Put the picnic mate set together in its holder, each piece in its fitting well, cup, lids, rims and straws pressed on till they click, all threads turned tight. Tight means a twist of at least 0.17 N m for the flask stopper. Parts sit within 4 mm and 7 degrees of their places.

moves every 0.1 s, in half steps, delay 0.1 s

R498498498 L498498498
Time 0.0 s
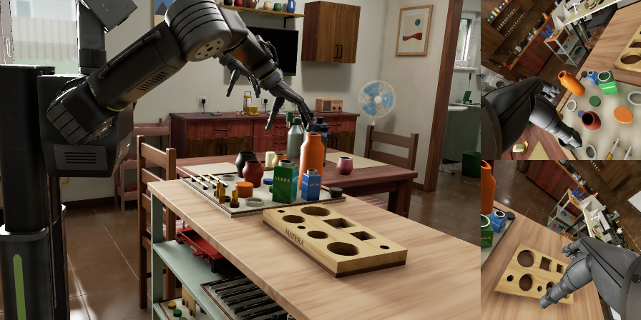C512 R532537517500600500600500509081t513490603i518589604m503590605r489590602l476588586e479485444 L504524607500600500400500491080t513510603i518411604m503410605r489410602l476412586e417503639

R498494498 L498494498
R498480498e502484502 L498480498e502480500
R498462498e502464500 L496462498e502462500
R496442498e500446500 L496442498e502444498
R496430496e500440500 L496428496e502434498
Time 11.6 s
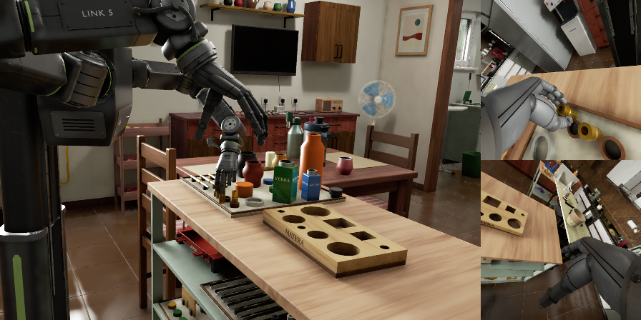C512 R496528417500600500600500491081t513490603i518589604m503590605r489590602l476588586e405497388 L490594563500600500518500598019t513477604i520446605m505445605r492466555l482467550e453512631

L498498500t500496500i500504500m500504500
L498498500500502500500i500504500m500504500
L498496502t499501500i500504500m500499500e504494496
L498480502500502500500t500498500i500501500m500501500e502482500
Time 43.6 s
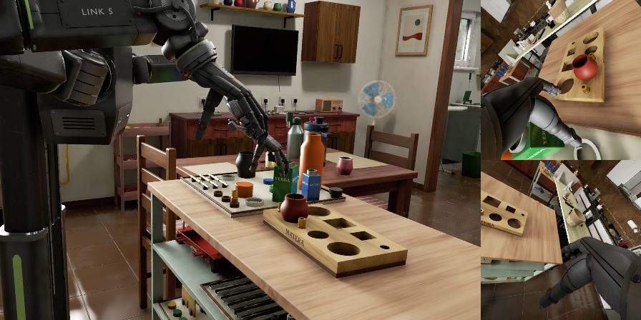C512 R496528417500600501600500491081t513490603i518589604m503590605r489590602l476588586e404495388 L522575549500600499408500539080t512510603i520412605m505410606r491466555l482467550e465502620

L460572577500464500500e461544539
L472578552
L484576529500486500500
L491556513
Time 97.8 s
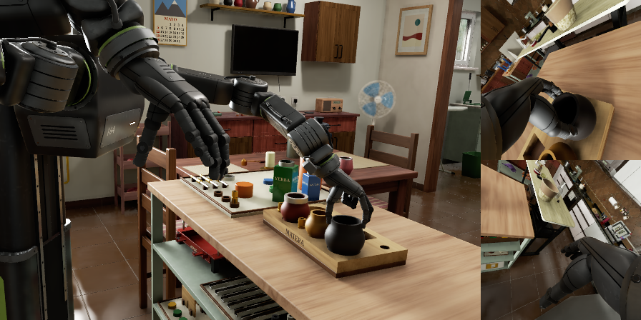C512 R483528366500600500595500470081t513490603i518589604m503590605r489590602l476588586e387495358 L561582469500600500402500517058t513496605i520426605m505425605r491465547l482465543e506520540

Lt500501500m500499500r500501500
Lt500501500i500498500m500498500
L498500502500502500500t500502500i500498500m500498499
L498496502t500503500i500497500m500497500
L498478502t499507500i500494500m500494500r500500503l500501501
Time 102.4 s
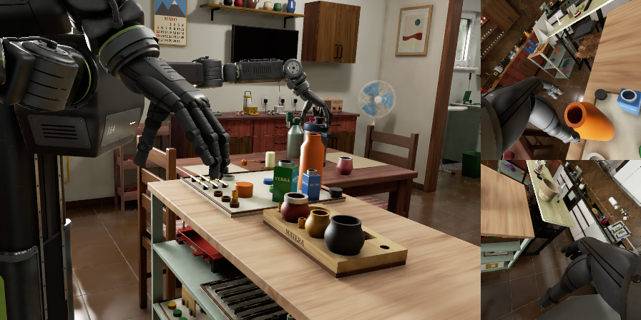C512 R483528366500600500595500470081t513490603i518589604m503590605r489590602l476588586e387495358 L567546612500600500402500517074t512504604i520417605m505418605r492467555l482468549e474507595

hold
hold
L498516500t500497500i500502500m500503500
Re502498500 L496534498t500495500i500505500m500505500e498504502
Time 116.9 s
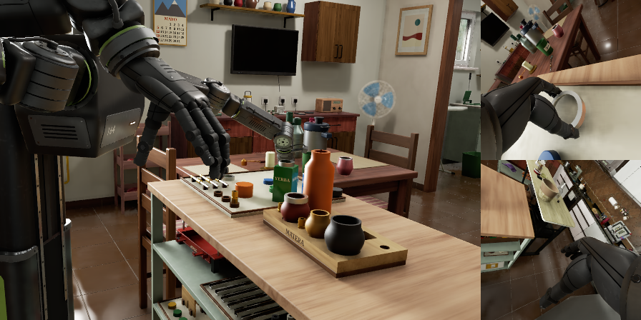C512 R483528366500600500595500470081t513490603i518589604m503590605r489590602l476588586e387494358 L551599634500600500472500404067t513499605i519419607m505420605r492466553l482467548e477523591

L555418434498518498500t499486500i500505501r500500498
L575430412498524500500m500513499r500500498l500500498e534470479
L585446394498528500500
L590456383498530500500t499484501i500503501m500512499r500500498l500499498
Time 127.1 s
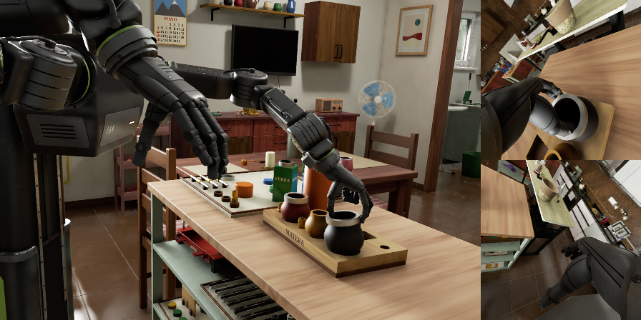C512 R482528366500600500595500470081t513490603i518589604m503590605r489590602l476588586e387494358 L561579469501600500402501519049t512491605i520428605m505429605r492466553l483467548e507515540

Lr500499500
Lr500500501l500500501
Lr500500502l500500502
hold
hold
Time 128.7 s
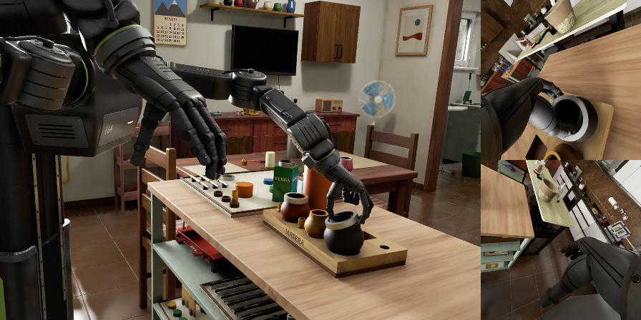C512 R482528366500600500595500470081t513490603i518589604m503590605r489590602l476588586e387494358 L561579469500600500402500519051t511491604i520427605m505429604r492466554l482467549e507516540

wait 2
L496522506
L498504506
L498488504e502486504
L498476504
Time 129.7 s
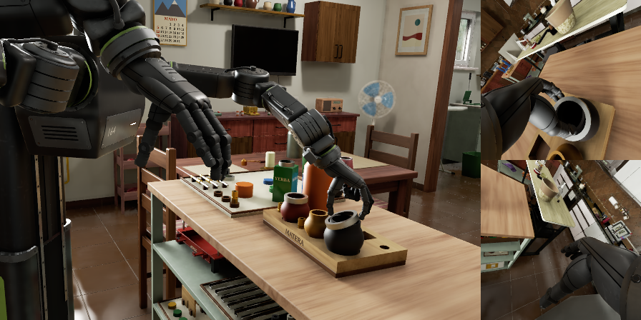C512 R483528366500600501595500470081t513490603i518589604m503590605r489590602l476588586e387495358 L561576469499600500402500519051t512493605i520430605m505429605r492466554l482467549e507513541

L500496502
hold
hold
hold
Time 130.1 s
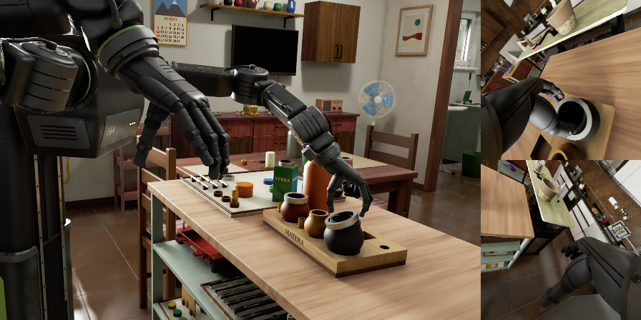C512 R483528366500600500595500470081t513490603i518589604m503590605r489590602l476588586e387495358 L561575469500600500402500519051t513493605i520429605m505429606r492466555l482467550e507513541

L498496502t500504500i500496500m500495500
L498496504t500510500i500490500m500490500
L498494502t500515500i500485500m500485500
L498494502t500514499i500489500m500486500
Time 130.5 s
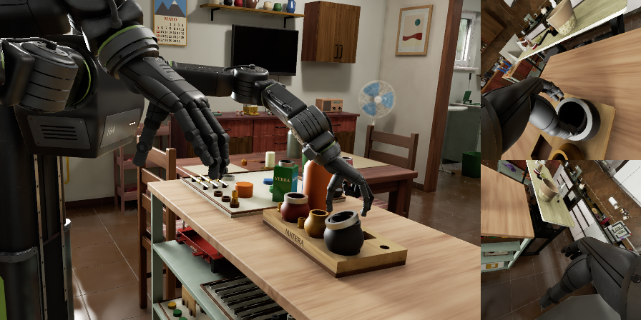C512 R483528366500600500595500470081t513490603i518589604m503590605r489590602l476588586e387495358 L561575469500600500402500519069t513501605i520419606m505420606r492466555l482467550e507513541

L496494502501500492500i500493499m500491499
L494496504499498484500i500497499
L488500505500498474500
L484502505499496466500
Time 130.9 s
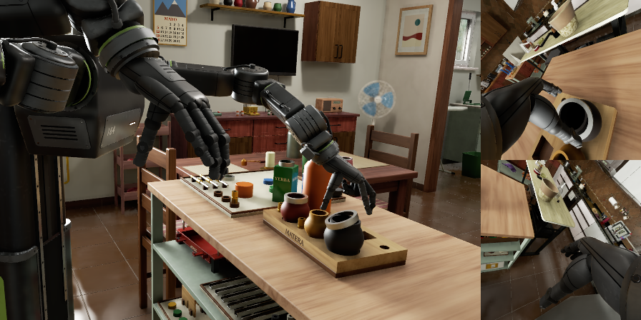C512 R483528366500600501595500470081t513490603i518589604m503590605r489590602l476588586e387495358 L560574469506600500402506519080t513510603i520414605m505411605r492466555l482467550e506513542

L480502504499496460500
L480502504499496458500
L478502502499496460500e498516506
L478502502499498464500e498518502
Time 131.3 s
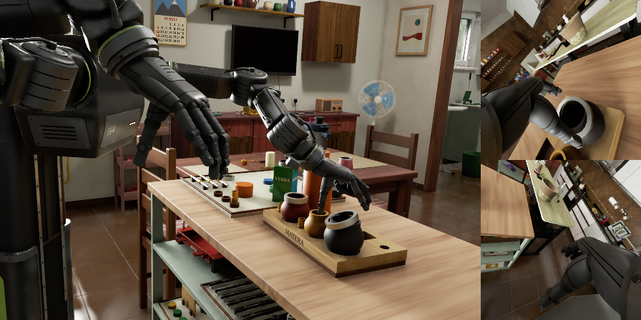C512 R483528366500600500595500470081t513490603i518589604m503590605r489590602l476588586e387495358 L559574469524597500404524517080t513510603i520414605m505411605r492466555l482467550e506514544

L480502502499498468500e498518500
L482502503498498474500e498516500
L486502503499498482500e500508494
L490502501499498488500e500506494
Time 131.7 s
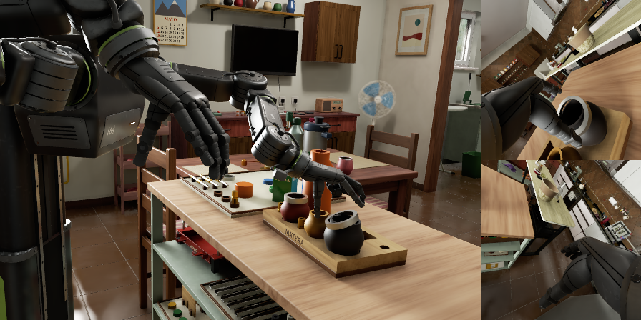C512 R483528366500600500595500470081t513490603i518589604m503590605r489590602l476588586e387495358 L556575470541591500410540515080t513510603i520414605m505411605r492466555l482467550e506517544

L494500502501500492500e500504496
hold
hold
hold
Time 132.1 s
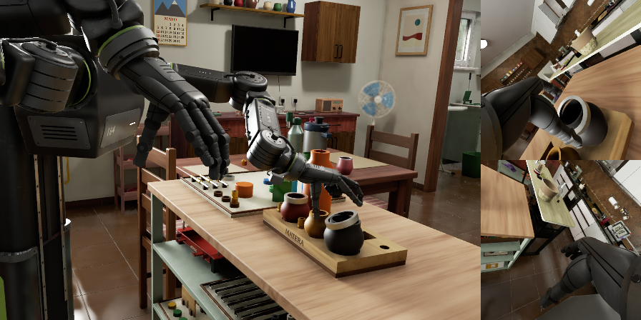C512 R483528366500600501595500470081t513490603i518589604m503590605r489590602l476588586e387495358 L556575469544590500411543515080t513510603i520414605m505411605r492466555l482467550e506518544

hold
L504510502496500502500t500498501i501500500m500502500
L510520505494502504500i501500500
L514530505492502505500i500499500
L514530505494502505500
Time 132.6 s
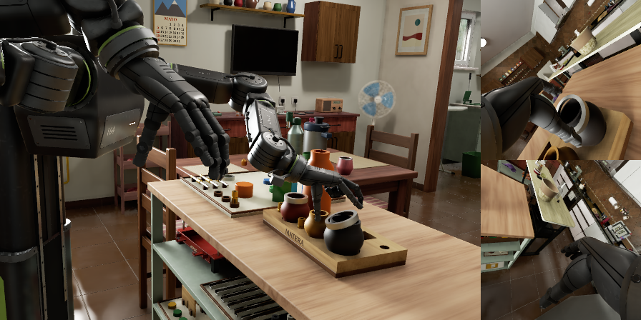C512 R483528366500600500595500470081t513490603i518589604m503590605r489590602l476588586e387495358 L557577470542591498411542515080t513508604i520415606m505413605r492466555l482467550e506519544

hold
L504512502
L500504502498500500500
hold
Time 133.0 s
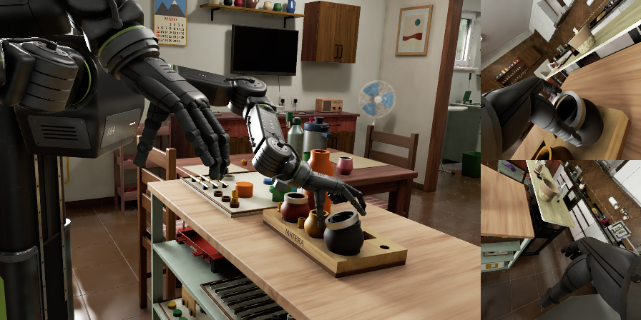C512 R483528366500600500595500470081t513490603i518589604m503590605r489590602l476588586e387495358 L558580470541591496410541515080t513508604i520413605m505413605r492466555l482467550e505521544

hold
Li500501500
Lt500496500i500503500m500503500
Lt500494500i500505500m500506500
Lt500494500i500505500
L498498502500502500500t500495500i500505500m500506500
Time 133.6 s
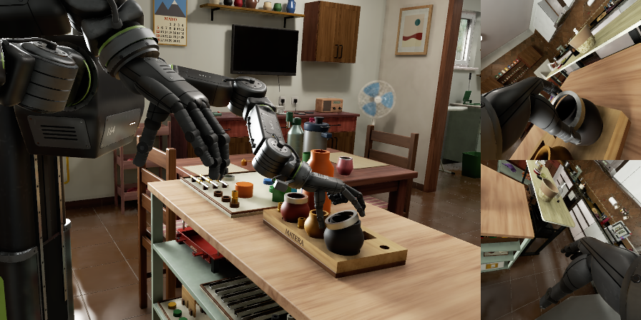C512 R483528366500600500595500470081t513490603i518589604m503590605r489590602l476588586e387495358 L558580470541591496410541514076t513504604i520416605m505415605r492466555l482467550e505521545

Lt500494500i500505500m500506500
Lt500499500i500501500
L500498502500502500500t500496500i500502500m500501500
Lt500488501i500505501m500504500r500500499l500500499
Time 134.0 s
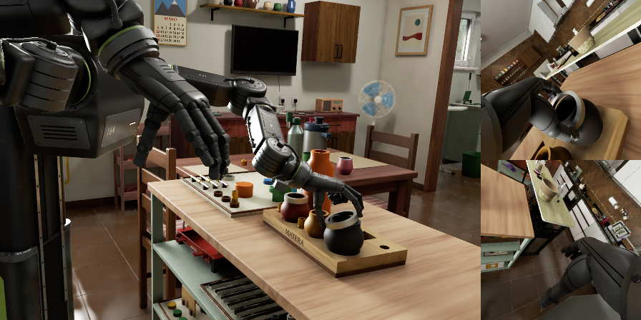C512 R483528366500600500595500470081t513490603i518589604m503590605r489590602l476588586e387495358 L558580470541591496410541515069t513502604i520420605m505421605r492466555l482467550e505521545

L500498502502502500500t500480501i500509501m500507500r500500498l501500498
L498498504t501478500i499510501m500509500
L498496504502502502500i499511501m500510500r500500498l501499498
L498484504499500510500r500500498l501500498
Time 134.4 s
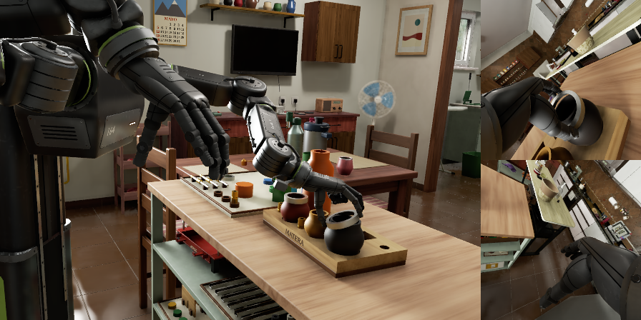C512 R483528366500600500595500470081t513490603i518589604m503590605r489590602l476588586e387495358 L558580470540591496410540517066t513499605i520420605m505421605r492466553l483467548e505521545

L498472504498498522500r500500498
L502466504497498536500r500500498l500500498e506456500
L506468502498498544500
L514476501498500550500r500500498l500500498
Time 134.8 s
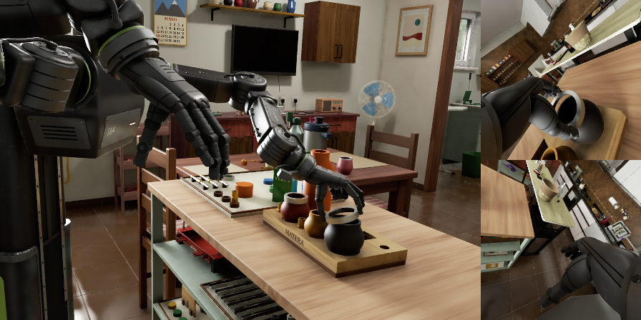C512 R483528366500600500595500470081t513490603i518589604m503590605r489590602l476588586e387495358 L558577470530595496406530516066t513499605i520421605m505421605r492466551l483467546e505518546

L518484499498502552500
L520490500498504548500
L518494499499504542500r500499498l500499499
L514496499497502532500
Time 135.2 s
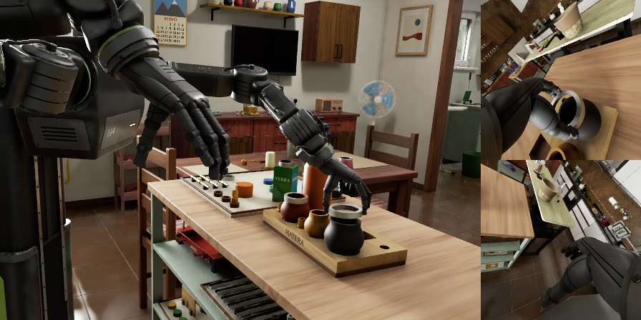C512 R483528366500600500595500470081t513490603i518589604m503590605r489590602l476588586e387496358 L560575470504600496401505516066t513499605i520421605m505421605r492466549l482467544e506513544

L508496501498502524500
L504498500
L502498502499500508500r499499499l500499499
hold
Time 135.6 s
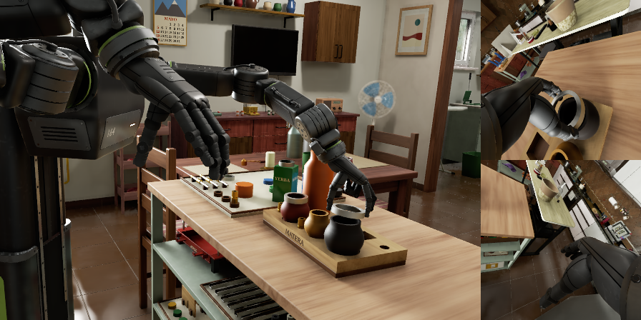C512 R483528366500600500595500470081t513490603i518589604m503590605r489590602l476588586e387496358 L562575469491599495402492517066t513499605i520421605m505421605r492465548l482466544e507512542

L500498502500500502500
hold
hold
hold
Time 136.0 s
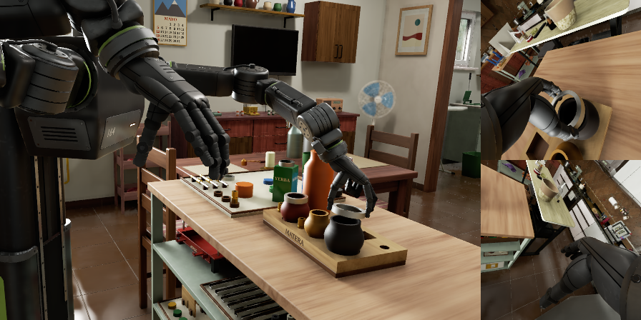C512 R483528366500600500595500470081t513490603i518589604m503590605r489590602l476588586e387496358 L562575469490599495402491517066t513499605i520421605m505421605r491464547l482465543e507512541

hold
L496502504500500498500
L494506504500500496500
L494510504500500494500
L494512504500500494500
L496514502
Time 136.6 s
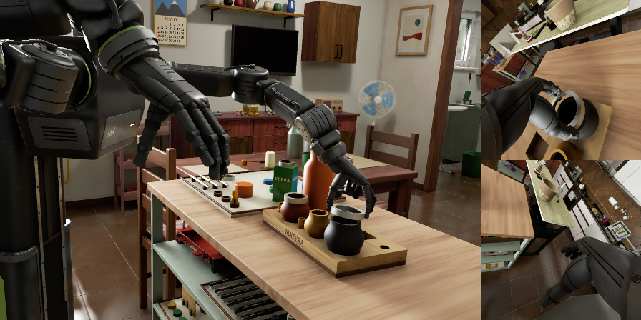C512 R483528366500600500595500470081t513490603i518589604m503590605r489590602l476588586e387496358 L561576470492600495402493517066t513499605i520421605m505421605r491464547l482465543e507513542

L496512502
L494508500
L492504499
L490502499
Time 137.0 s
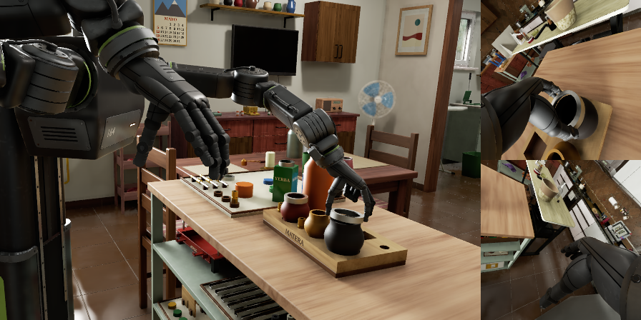C512 R483528366500600500595500470081t513490603i518589604m503590605r489590602l476588586e387496358 L561578469493600495402494517066t513499605i520421605m505421605r491464547l482465543e507514541

L492502499502500496500e500494494
L492504499505500490500
L494504500507500487500
L494506500509500485500
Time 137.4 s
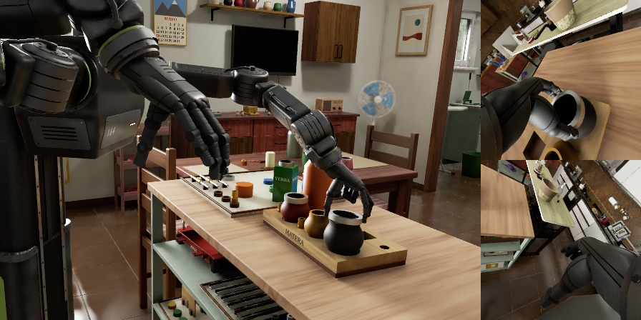C512 R483528366500600500595500470081t513490603i518589604m503590605r489590602l476588586e387495358 L560578469494600496402495517066t513499605i520420605m505421605r491464547l482465543e507513541

L496508502507500487500
L500508504507500489500
L500510504
L500508504
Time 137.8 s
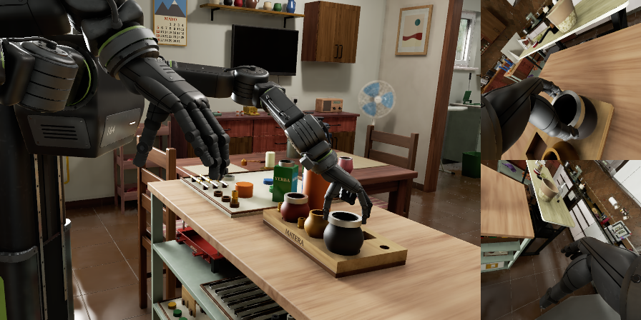C512 R483528366500600500595500470081t513490603i518589604m503590605r489590602l476588586e387495358 L560580469502600501402502517066t513499605i520420605m505421605r491464547l482465543e507513540

L500506502
L498504502
L498502502
hold
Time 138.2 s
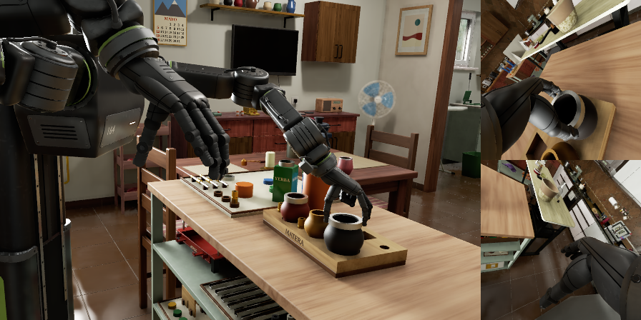C512 R482528366500600500595500470081t513490603i518589604m503590605r489590602l476588586e387495358 L560581469503600502402503517066t513499605i520420605m505421605r491464547l482465543e507514540

hold
L498500502500502500500t501488501i499507501m500506500
Lt500498500i500501500m500501500
Lt500501500i500499500m500499500
Lt500501500i500498500m500498500
L498500502500502500500t500502500i500498500m500498500
L498498502t500502500i500498500m500497500
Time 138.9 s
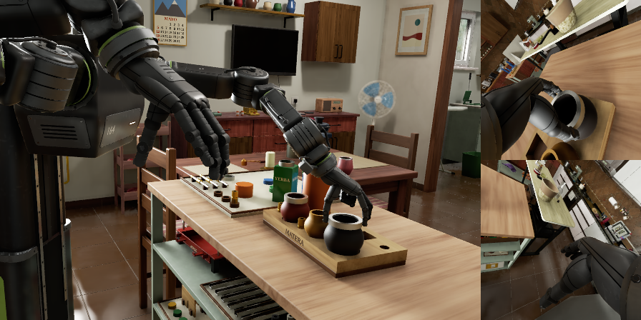C512 R483528366500600500595500470081t513490603i518589604m503590605r489590602l476588586e387495358 L560581469503600502402503518070t513501604i520418605m505419605r491464547l482465543e507514540

L498490504t500502500i500498500
L498480504t500503500i500499500r500501502l500501501
L498470504t500502500r500501503l500502505
L498466502l500501504
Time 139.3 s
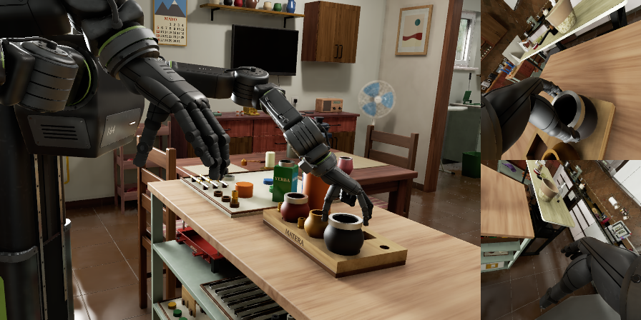C512 R483528366500600500595500470081t513490603i518589604m503590605r489590602l476588586e387495358 L560580469503600502402503519075t513504604i520416605m505416605r491465548l482466543e507513540

L500474502r500501505
L500484502l501500501
Lr500501504l501500501
Ll500500501
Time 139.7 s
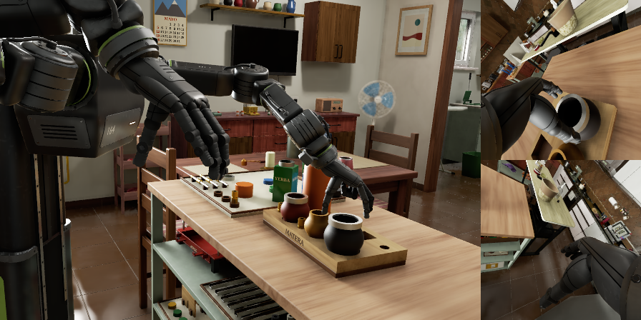C512 R483528366500600500595500470081t513490603i518589604m503590605r489590602l476588586e387495358 L560576469503600502402503519076t513505604i520417605m505416605r491466553l482466547e507512541

Lr500500502l500500501
Ll500500501
Lt500497500i500503500m500503500l501501502
L498498502498500502500t500491500i500509500m500509500
Li500506500m500504500
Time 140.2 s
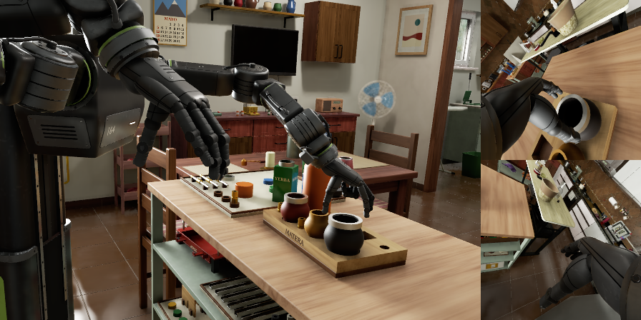C512 R483528366500600500595500470081t513490603i518589604m503590605r489590602l476588586e387495358 L560576469503600502402503519069t513502605i520420605m505419605r491466556l482467549e507512541

L498500502498500504500t500493501m500503500r500500499
L500500502498500504500t500499500i500501500m500502500r501500500
L500500502498500504500t500496500i500505500m500505500r501500500
L498500500498500504500t500498499r500500501
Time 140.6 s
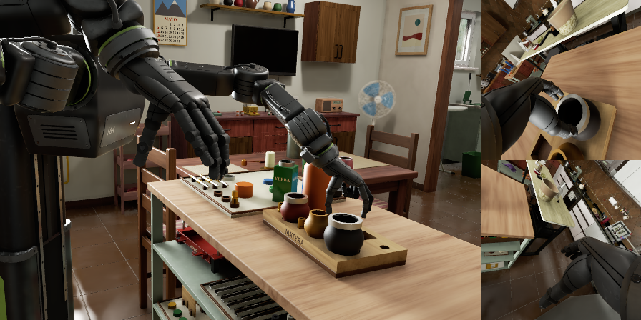C512 R483528366500600500595500470081t513490603i518589604m503590605r489590602l476588586e387495358 L561576469501600500402501519059t513496605i520425605m505424605r492466555l482468550e507512541

L498504502t500497500m500505500
L498508502t500494500i500503500m500504500r499500499
L498512502t500499500i500501500m500502500r500500499
L498514502
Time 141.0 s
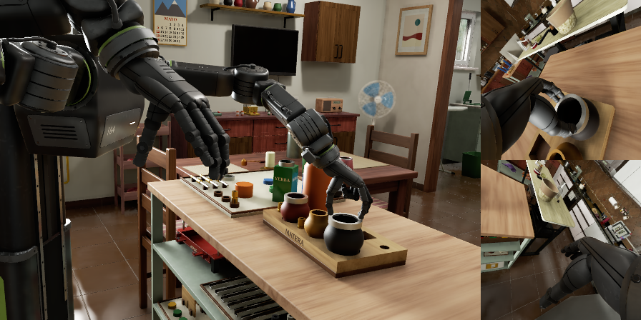C512 R483528366500600500595500470081t513490603i518589604m503590605r489590602l476588586e387495358 L560577469500600500402500519050t513491605i520429605m505429605r492466556l482468550e507512541

L498516502
L498518502e501502492
L498522502t500502500i500499500e501506492
L498526502t500502500m501499501
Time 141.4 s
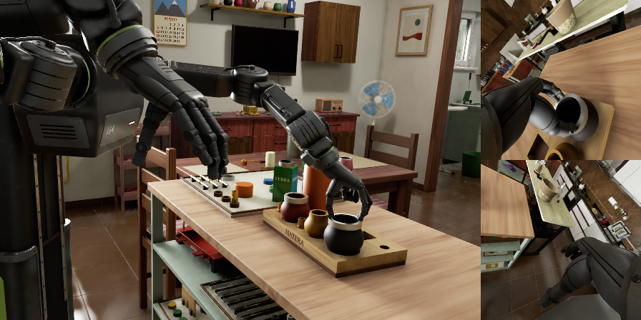C512 R482528366500600500595500470081t513490603i518589604m503590605r489590602l476588586e387495358 L560578469501600500402501519049t513491604i520429605m505429605r492466555l482468550e507513540

L498530502
L498532502t500502500
L498534504
Lt500503501m501498501
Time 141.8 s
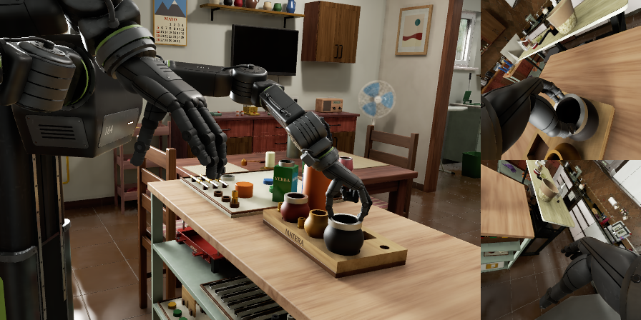C512 R482528366500600500595500470081t513490603i518589604m503590605r489590602l476588586e387495358 L560578469501600499402501518050t512492604i520429605m505429605r492466555l482468550e507513540

Li500498500
hold
hold
L500510502t500509500i500493500m502493501
L500488502t501517500i500486500m502486501
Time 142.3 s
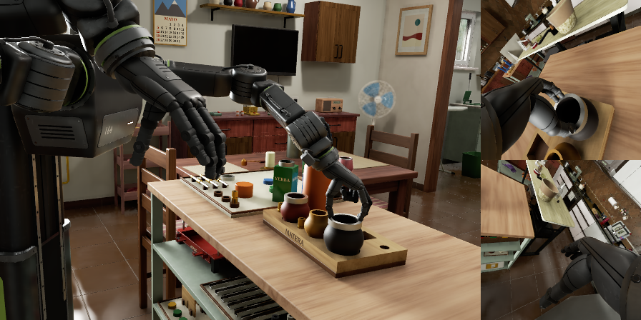C512 R482528366500600500595500470081t513490603i518589604m503590605r489590602l476588586e387495358 L560578469500600499402501519050t512491604i520429605m505429605r492466555l482468550e507513540

L500466502t501522498i500482499m502481501
L500442502t501520496i500489499m502480500
L498408506t500503499i500499500m500493499e499450512
L495384510t499496501m499503500e497438516
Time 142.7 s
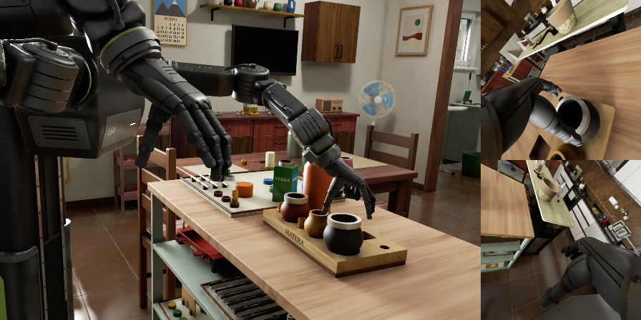C512 R483529366499600501595501470081t513490603i518589604m503590605r489590602l476588586e387495358 L561574469500600500402500519080t514512603i520412605m507409605r492466555l482468550e507509541

R494496504 L498368524500496500500i500503501m498507500e492428525
L507366541500492500500e490430529
L516378570500486500500t500498501i500501500e484438547
L522400598500482500500e479452563
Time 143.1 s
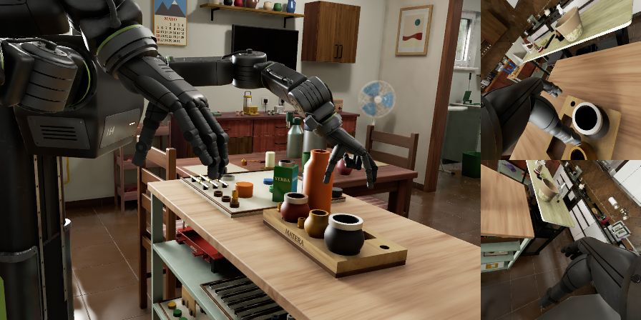C512 R482528366500600500595500470081t513490603i518589604m503590605r489590602l476588586e387495358 L561557471500600500402500517079t512507604i520415605m505415605r492466555l482468550e506501544

L522426624500476500500e474468578
L523450640500472500500e471480582
L520472650500470500500e467490586
L518488654500468500500
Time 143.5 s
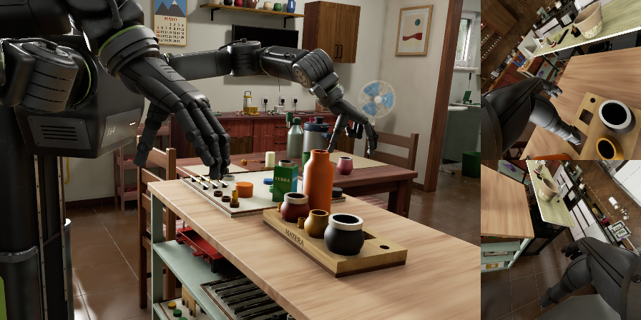C512 R483528366500600501595500470081t513490603i518589604m503590605r489590602l476588586e387495358 L565543490501600499400501504077t513506605i520416605m505415605r492466555l482468550e501495559

L512500655500466502500
L508506655500466502500
L501512657500466500500e456510579
L495516656502466500500
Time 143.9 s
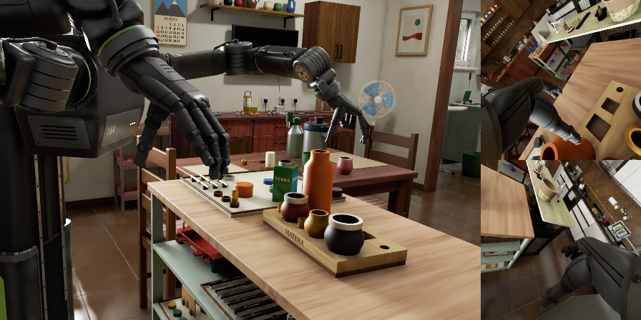C512 R483528366500600501595500470081t513490603i518589604m503590605r489590602l476588586e387495358 L568542510500600499401500489077t513506605i520416605m505415605r492466555l482468550e497495568

L487520655502464500500
L481524655502464500500
L474526652500464500500
L468530650500464500500e439516565
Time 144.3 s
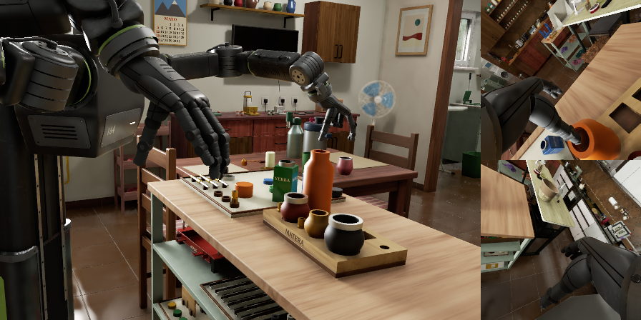C512 R483528366500600500595500470081t513490603i518589604m503590605r489590602l476588586e387495358 L566546537500600499405500469077t513506605i520416605m505415605r492466555l482468550e487499583

L462532647500464500500
L454534645502464500500
L446534642502462500500
L441534640502462500500
